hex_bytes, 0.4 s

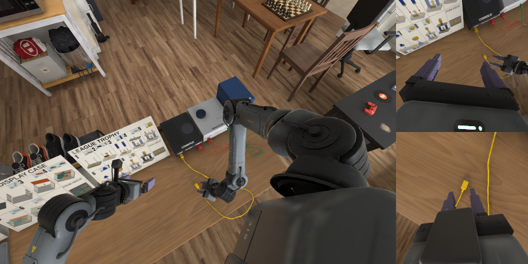R 21 906 110, -47 87 18, 36 0 93, 37. L -230 643 106, 11 90 41, 99 -7 -12, 94. Base. Camera 980, 0 90 44, 100 0 0

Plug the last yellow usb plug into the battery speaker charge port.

7FB7FB8B16D07F6A42AB9800800800800800800000800800800
